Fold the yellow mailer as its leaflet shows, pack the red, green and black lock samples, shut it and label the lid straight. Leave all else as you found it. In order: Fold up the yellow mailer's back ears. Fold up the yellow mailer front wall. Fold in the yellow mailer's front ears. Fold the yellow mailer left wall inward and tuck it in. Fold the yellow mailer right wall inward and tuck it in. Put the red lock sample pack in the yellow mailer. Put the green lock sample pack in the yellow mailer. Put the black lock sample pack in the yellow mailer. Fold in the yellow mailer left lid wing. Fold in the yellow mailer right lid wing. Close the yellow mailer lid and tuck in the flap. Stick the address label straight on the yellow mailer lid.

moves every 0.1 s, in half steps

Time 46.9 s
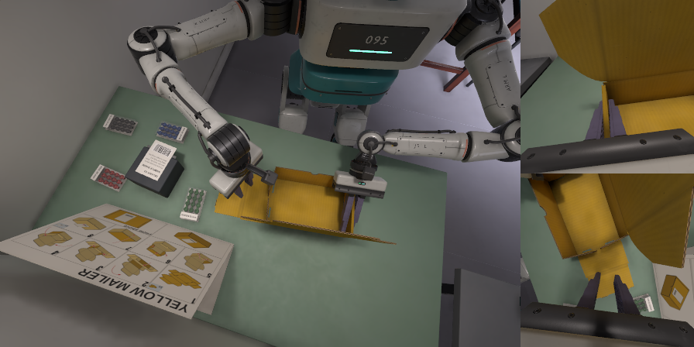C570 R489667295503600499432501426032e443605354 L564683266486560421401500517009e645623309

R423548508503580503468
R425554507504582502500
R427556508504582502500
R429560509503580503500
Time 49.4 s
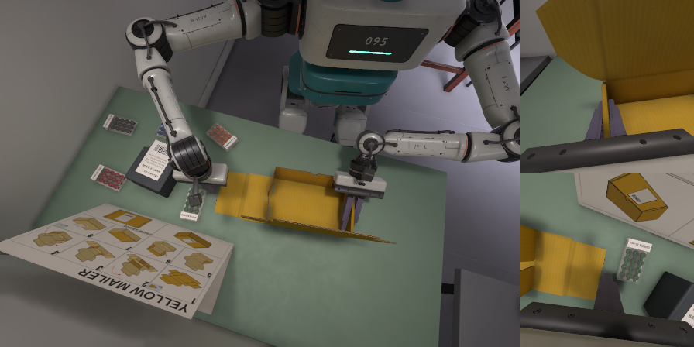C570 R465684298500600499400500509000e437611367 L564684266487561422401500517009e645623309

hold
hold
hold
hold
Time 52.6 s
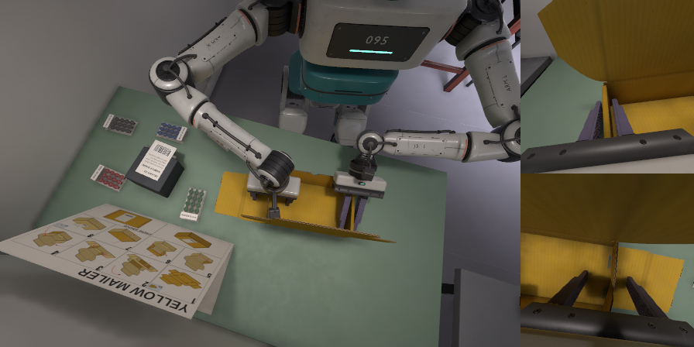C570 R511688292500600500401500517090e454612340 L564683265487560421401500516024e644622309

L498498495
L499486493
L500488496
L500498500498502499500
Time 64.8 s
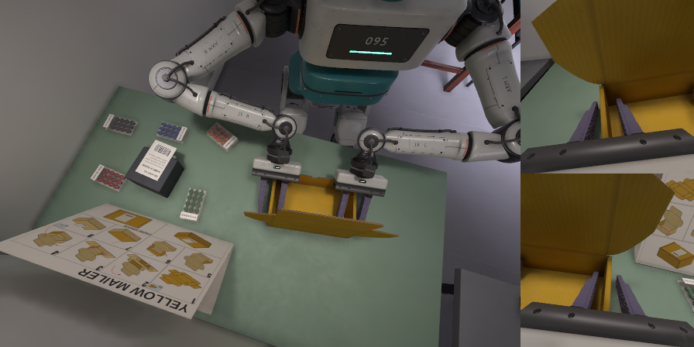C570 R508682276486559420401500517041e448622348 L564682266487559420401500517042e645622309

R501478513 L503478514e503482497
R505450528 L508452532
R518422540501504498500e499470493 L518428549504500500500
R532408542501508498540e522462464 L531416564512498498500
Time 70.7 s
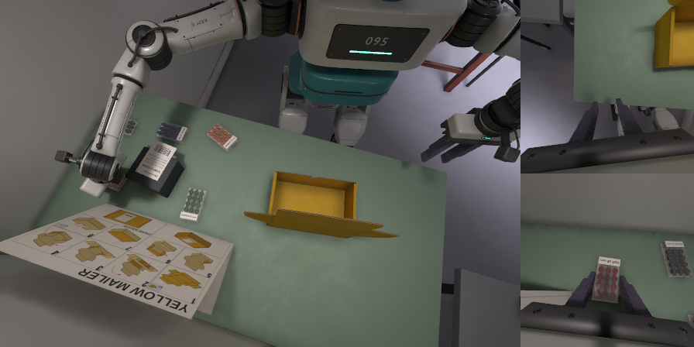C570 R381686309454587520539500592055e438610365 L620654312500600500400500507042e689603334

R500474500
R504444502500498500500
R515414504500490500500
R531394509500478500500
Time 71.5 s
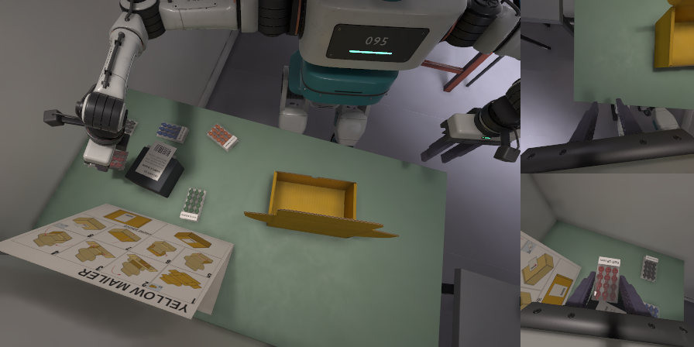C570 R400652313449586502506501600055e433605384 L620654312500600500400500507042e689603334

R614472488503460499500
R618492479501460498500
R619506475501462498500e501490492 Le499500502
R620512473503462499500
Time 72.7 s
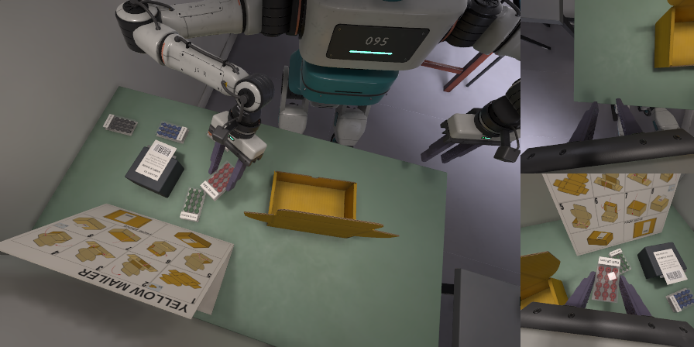C570 R480655296466586463425500566055e439598365 L620654312500600500400500507042e689603334

R618510472501460498500e539476430
R618508472500460500500e541478430
R618510474501460498500e547488431
R618510472499460497500e550492434
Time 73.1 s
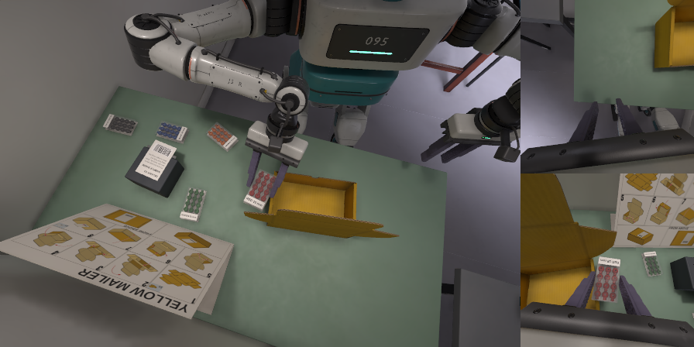C570 R506657290479587455409499540055e448593349 L620654312500600500400500507042e689603334

R618510472499460497500e558492436
R613512475500462500500e556492441
R587518481500472500500
R553522488499484497500
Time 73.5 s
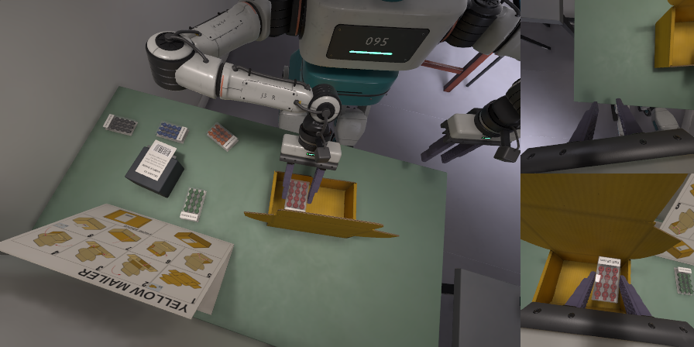C570 R528660286491587451402499517055e461592336 L620654312500600500400500507042e689604334

R524514495499492497500
hold
R501500498
hold
R498504499
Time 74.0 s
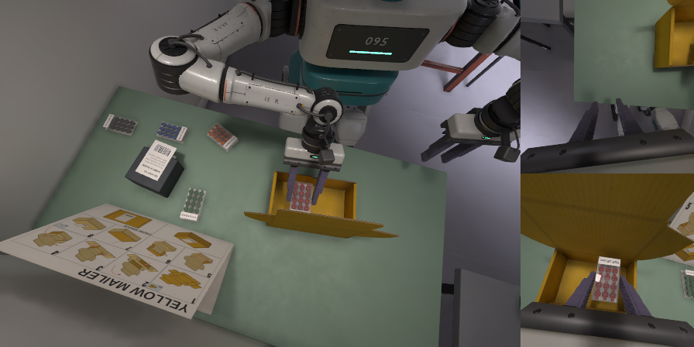C570 R530662285492587450401500515055e462593334 L620654312500600500400500507042e689604334

R499530502
R499558502
R500570500
R500568500
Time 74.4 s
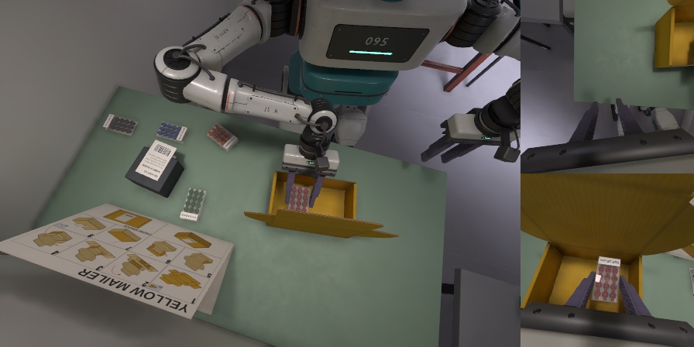C570 R530672285492587451401500515055e462599332 L620654312500600500400500507042e689604334

R500558500e506526492
R500548500
R500536500
R499526502500500500514
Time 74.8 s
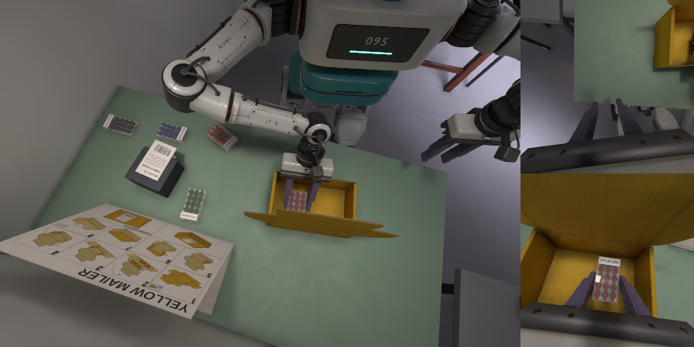C570 R529684285492587450401500515055e463605331 L620654312500600500400500507042e689604334

R501512503
hold
R500500500
hold
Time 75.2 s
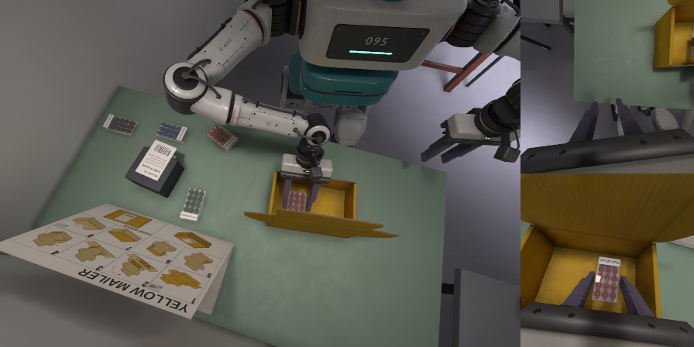C570 R530685285492586450401500515070e464606331 L620654312500600500400500507042e689604334

hold
hold
hold
R500474500
R500444500500500500515
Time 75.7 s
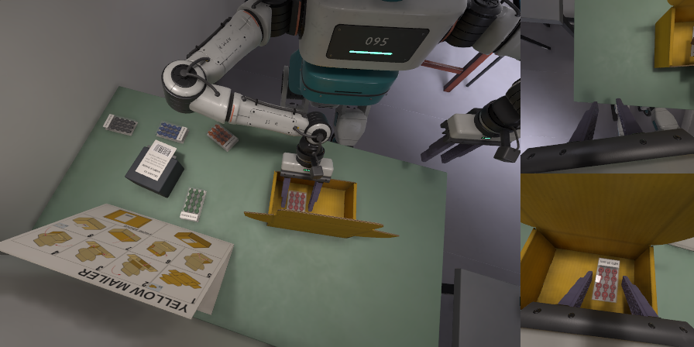C570 R530681285493586450401500515069e463605331 L620654312500600500400500507042e689604334

R494412499503500499500e488448517
R480396500504500500500e479440528
R451406503512500498500e457456549
R418430504519502497500e441476566
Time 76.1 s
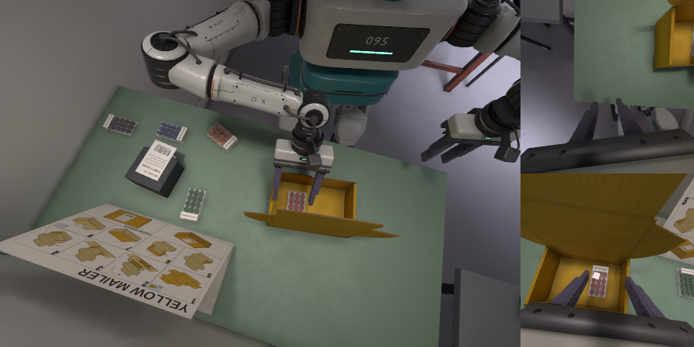C570 R522661286493590456401500515084e457594338 L620654312500600500400500507042e689603334

R394456503521502496500e437492575
R384478502521502496500
R381492503520502498500
R379496503520502498500
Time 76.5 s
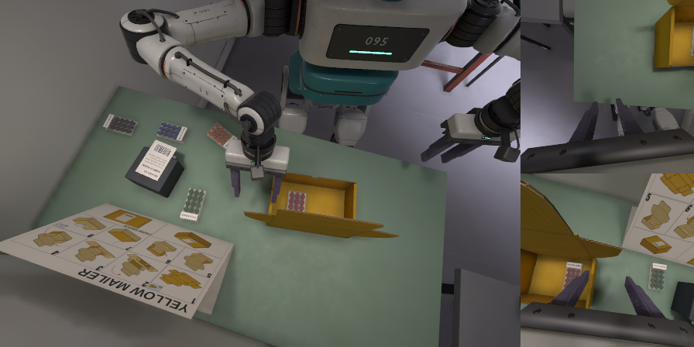C570 R496656286496596471401501517084e444595355 L620654312500600500400500507042e689604334

R379500503520502498500
R378506504520500498500
R380516505520500498500e486510527
R385528505520502500500e493504517
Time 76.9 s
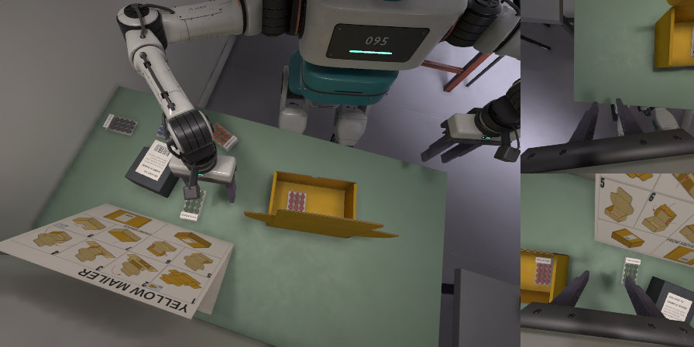C570 R469658287499599487402501517084e439599364 L619653312500600500400500507042e689603334

R394550503520502500500
R408566502520502500500
R436566501513500499500
R467554501506500501500
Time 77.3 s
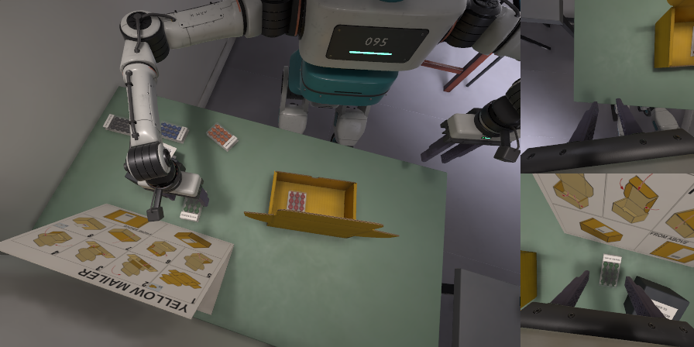C570 R452672288501600499402501518084e439602363 L619654312500600500400500507042e689604334

R487530501
R496510498501500503500
hold
hold
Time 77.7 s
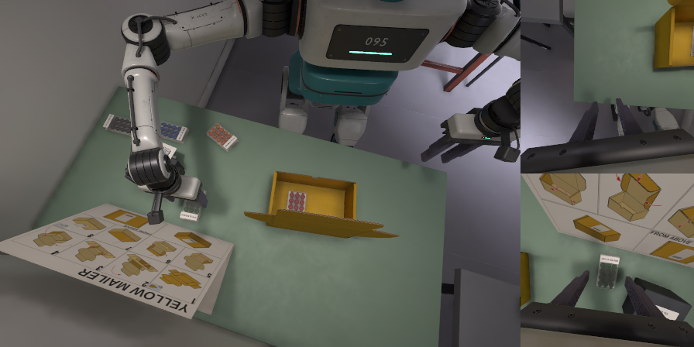C570 R451674288500600500402500518084e439603362 L620654312500600500400500507042e689604334

R499526502
R497550503
R497554503
R497544501
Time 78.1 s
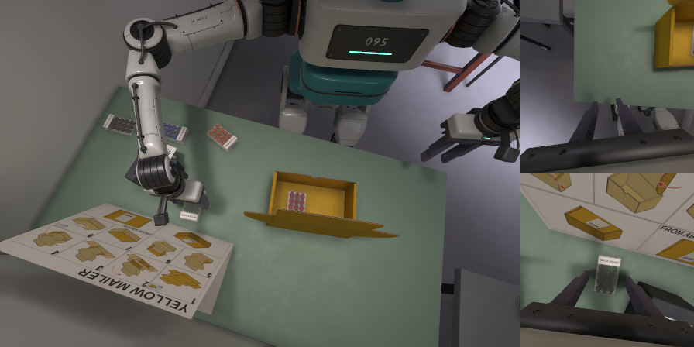C570 R450684288500600500402500518084e439606362 L619654312500600500400500508042e689604334

R500532500
R500522500
R500510500
hold
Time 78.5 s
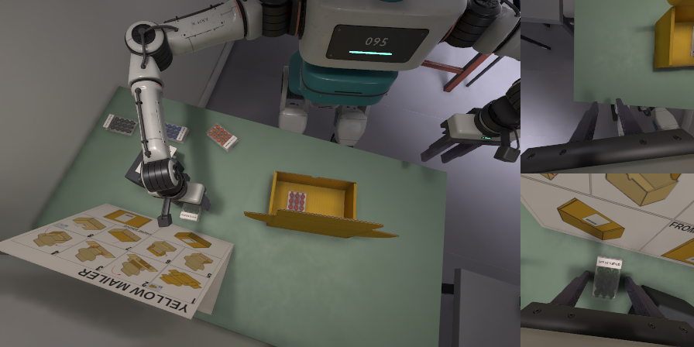C570 R450688288500600500402500518084e439607361 L620654312500600500400500507042e689604334

R500500500
R500500500500500500468
hold
hold
hold
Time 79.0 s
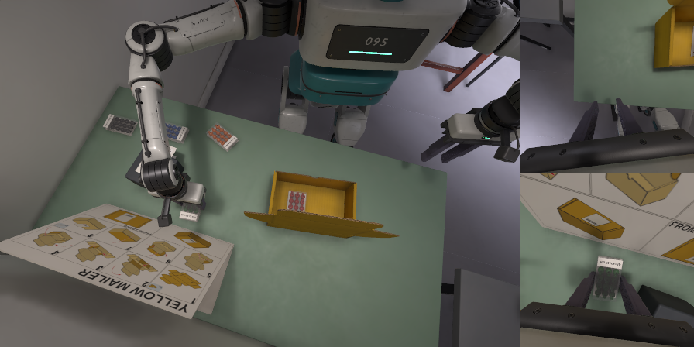C570 R450688288500600500402500518055e439607361 L620654312500600500400500507042e689604334

hold
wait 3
R500474500
R506444502e498478510
R529424514500498500500
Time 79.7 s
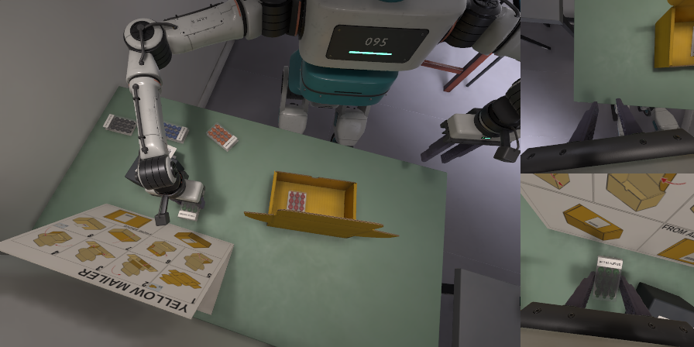C570 R451682288500600500402500518055e439605362 L619654312500600500400500507042e689604334

R556420531500496500500
R581434544500496500500
R598452551501494498500
R604464556503494499500
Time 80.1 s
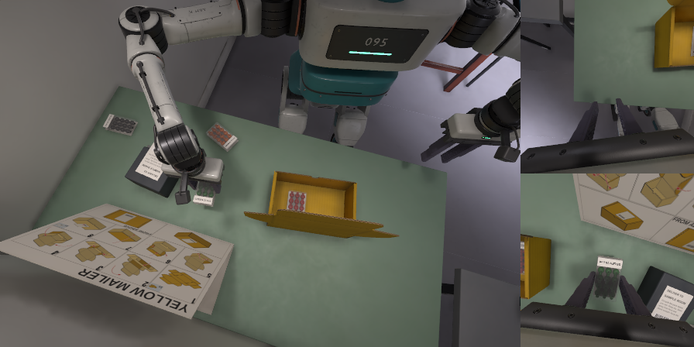C570 R467667297500600499401500515055e437602367 L620654312500600500400500507042e689604334

R606466557503496499500e505480493
R607466555501496498500
R606468557501494498500
R606468557503494499500
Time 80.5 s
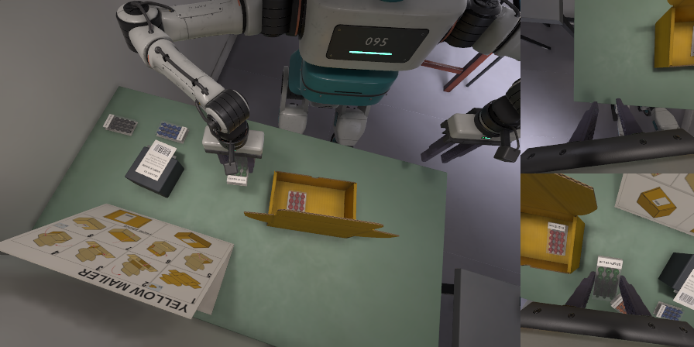C570 R490660310499600499401499511055e439598364 L620654312500600500400500507042e689604334

R605468554503494499500
R586474543
R560482532502498496500
R533492519502498496500e512482488
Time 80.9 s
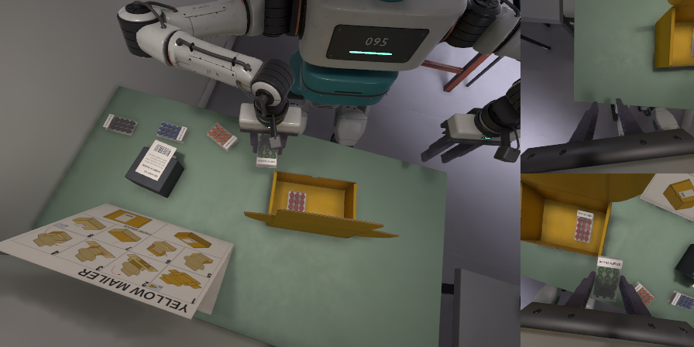C570 R508654319499600500400499508055e444593356 L620654312500600500400500507042e689604334

Re503490497
hold
hold
B500500499
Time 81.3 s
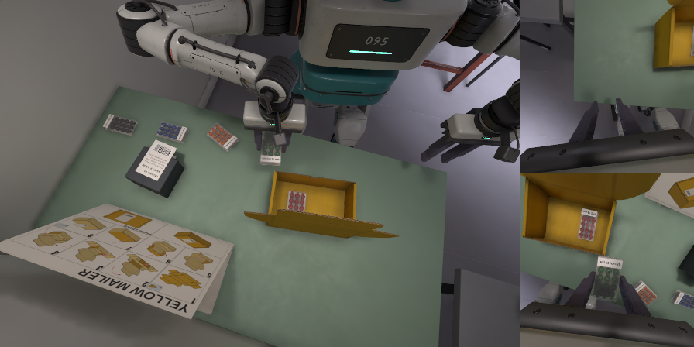C570 R510654320500600500400500508055e444591356 L619654312500600500400500507042e689603334

B500500489
B500500472
L498500499 B500500456
B500500447
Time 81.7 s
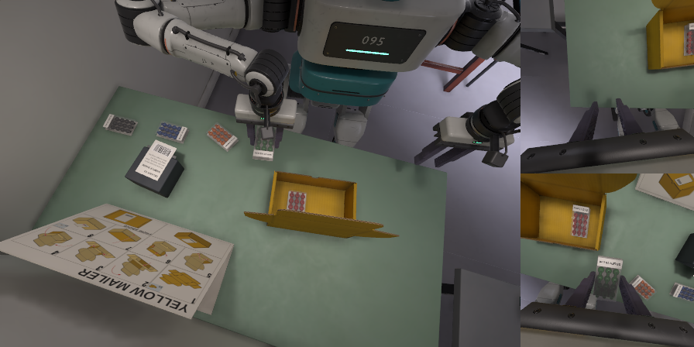C570 R504654325500600500401500515055e441592366 L612654308500600500401500515042e684603325

L498500499 B500500446
B500500454
B500500470
L502500501 B500500488
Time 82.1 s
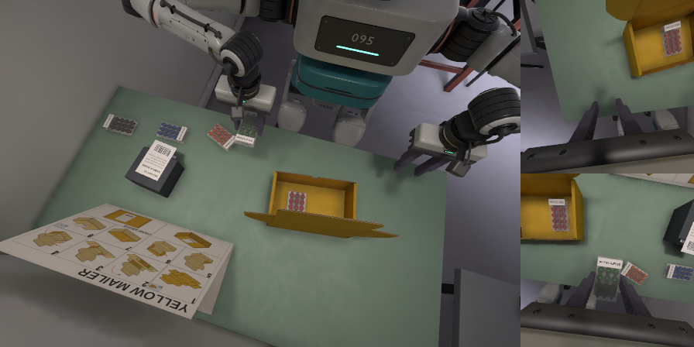C570 R494654335500600500404500529055e437592385 L599654304500600500404500529042e672603310

L504500502
hold
hold
hold
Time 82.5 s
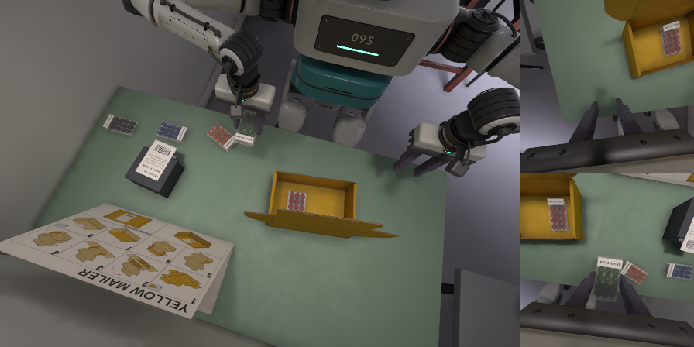C570 R494654335500600500404500529055e437592385 L599654304500600500404500529042e672603310

R519502482500498500500
R540504463
R560506441500496500500
R575508426500494500500
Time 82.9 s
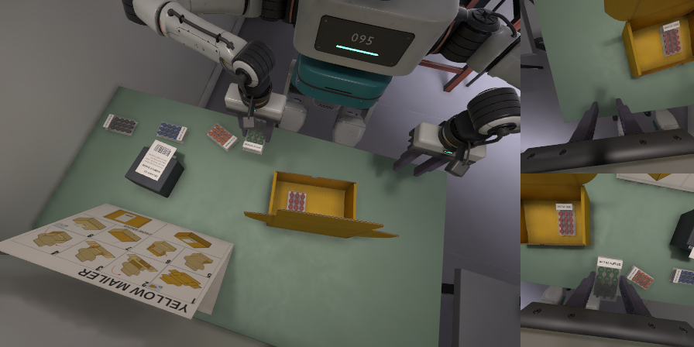C570 R502655328500600500404500527055e442590373 L599654304500600500404500529042e672603310

R584510421500494500500e567484400
R585510419498492499500e572488409
R585510419498492499500e578496416
R585510419498494499500
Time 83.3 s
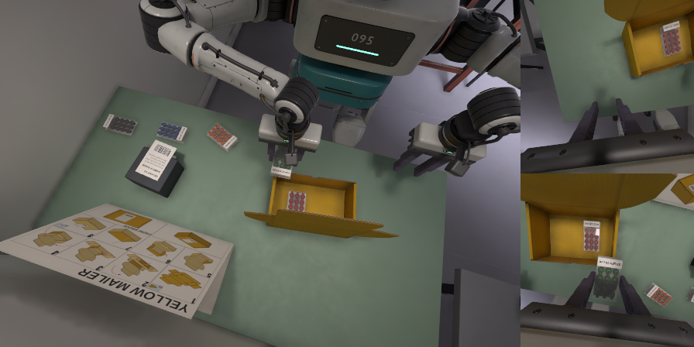C570 R521657310500600501402500522055e459587352 L599654304500600500404500529042e672603310

R583510418498494499500
R583510418498494499500
R585510419498494499500
R581512424496494498500e598512453
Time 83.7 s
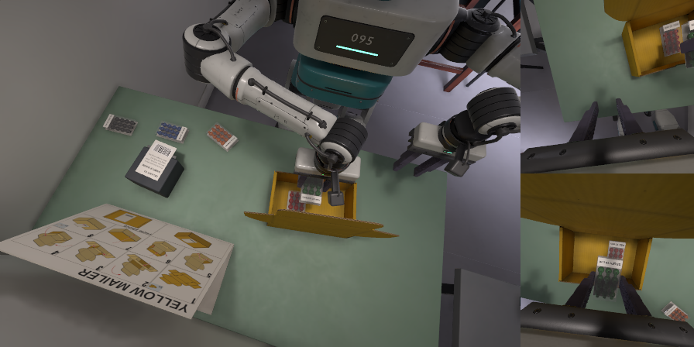C570 R540659292500600502402500517055e480590337 L599654304500600500404500529042e672604310

R560518441496494498500e574512471
R536522461
R515516480
hold
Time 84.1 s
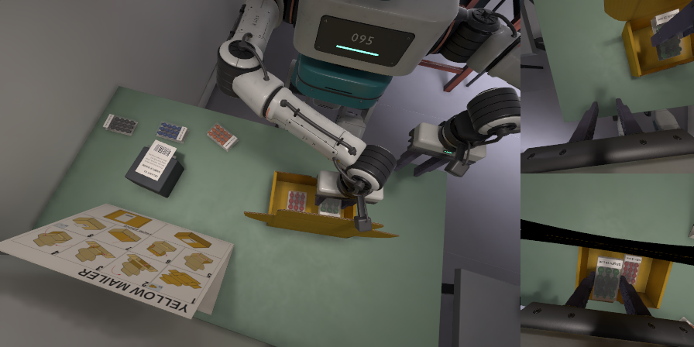C570 R549663283500600501401500515055e493593332 L599654304500600500404500529042e672603310

hold
hold
R499528497
R499560497
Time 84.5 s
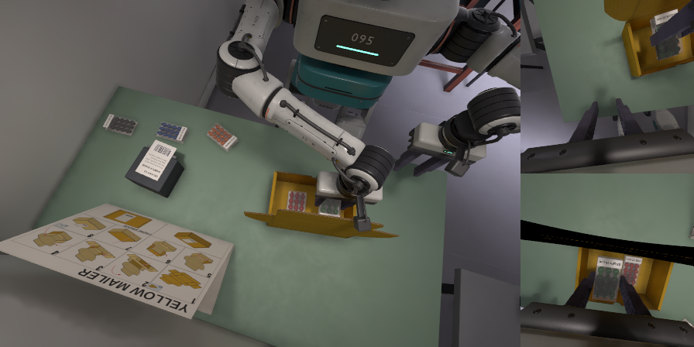C570 R549666283500600500401500515055e492595332 L599654304500600500404500529042e672603310

R498572499
R500568500
R500560500e504526495
R500548500e503518497
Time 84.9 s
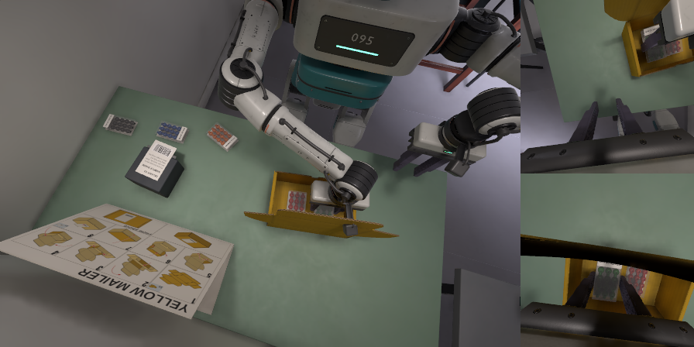C570 R549681283500600500401500515055e492602331 L599654304500600500404500529042e672603310

R500534500
R500526500500500500514
hold
R500504500
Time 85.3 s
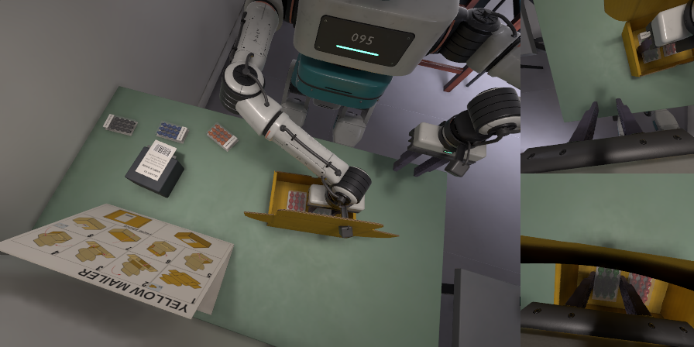C570 R549687283500600500401500515055e493605331 L599654304500600500404500529042e672603310

hold
hold
hold
hold
hold
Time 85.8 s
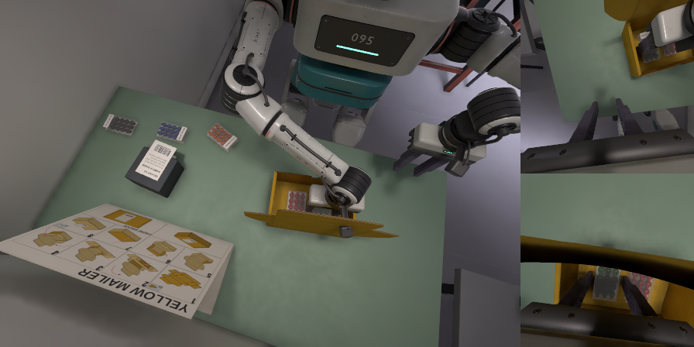C570 R549687283500600500401500515069e493605331 L599654304500600500404500529042e672603310

R500472500
R497442501
R489412504500502500500
R476396509500506500515e476438516
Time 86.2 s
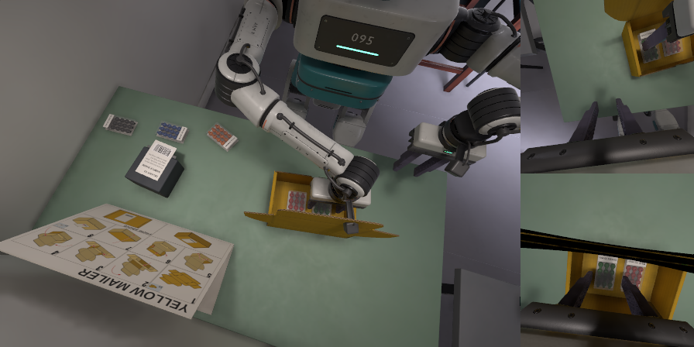C570 R547672283500600500401500516069e491600332 L599654304500600500404500529042e672603310

R444408524500518500500
R414434539500528500500
R397458547502532501500
R389474550502532501500e405480559
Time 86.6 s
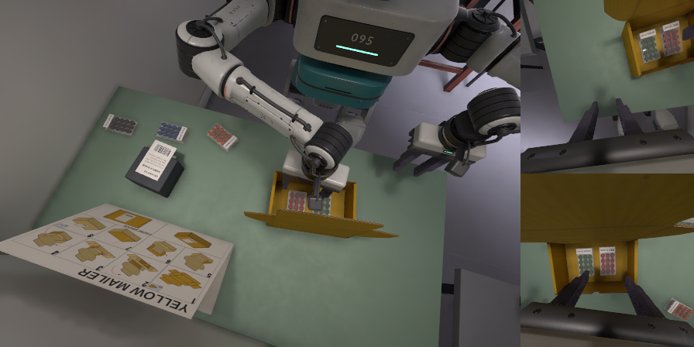C570 R528658292500600499407500536084e474590340 L599654304500600500404500529042e672604310

R387484551502532501500e405488568
R384490552502532501500e412496573
R384494552502532501500e418500580
R384498552502534501500e425508583
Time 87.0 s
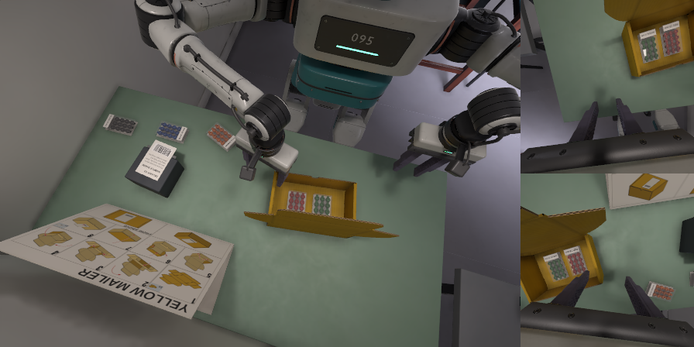C570 R502656303500600499418501558084e454588357 L599654304500600500404500529042e672603310

R385500551502534501500e434510587
R387502551502532501500e442514588
R387502551502532501500e451516590
R387500551502532501500
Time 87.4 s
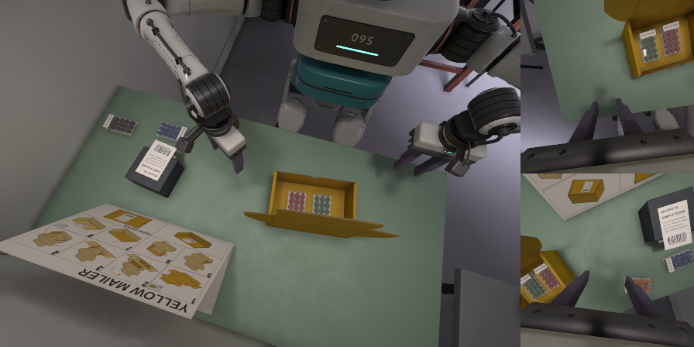C570 R477656315500600499436501577084e440591378 L599654304500600500404500529042e672604310

R387500551502532501500
R387500551502532501500
R387500551502532501500
R385500549501530503500
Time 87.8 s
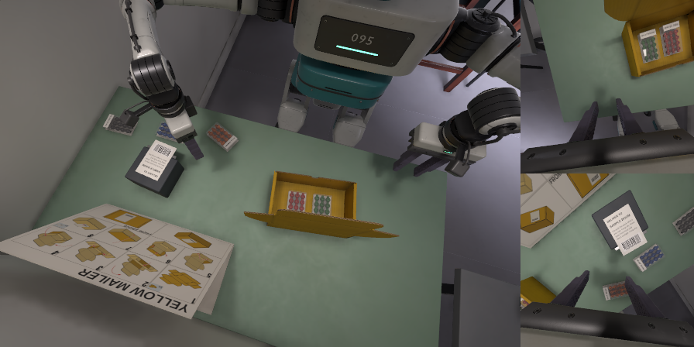C570 R451656326501600500456501590084e434597397 L599654304500600500404500529042e672604310

R385500549501532503500
R387502551502532501500e497514558
R387504551502532501500
R387506550499532502500
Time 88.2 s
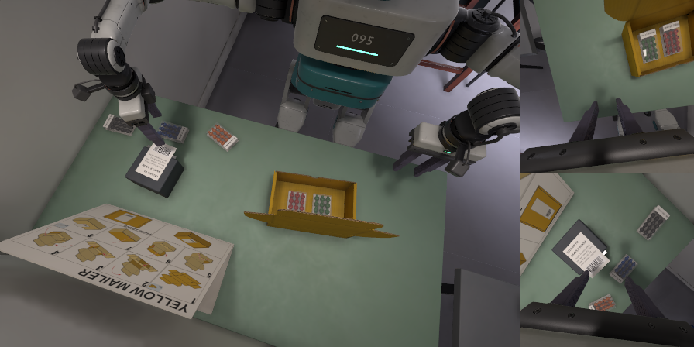C570 R426656337501600500480500598084e433601410 L599654304500600500404500529042e672604310

R387514550499532502500
R387520550501532503500
R390530549501532503500
R393538546501532503500
